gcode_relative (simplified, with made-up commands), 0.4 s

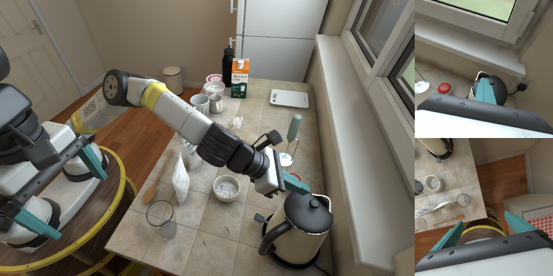R 498 -125 403, 0 0 -100, 0 -100 0, 110. L 925 102 271, 80 16 -58, 19 -98 0, 0. Camera 798 -225 733, -25 67 -70, 95 30 -5

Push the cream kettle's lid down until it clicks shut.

T1 G91 G1 X0.1 Y0.3 Z0.0
T2 G91 G1 X9.5 Y9.5 Z-28.7
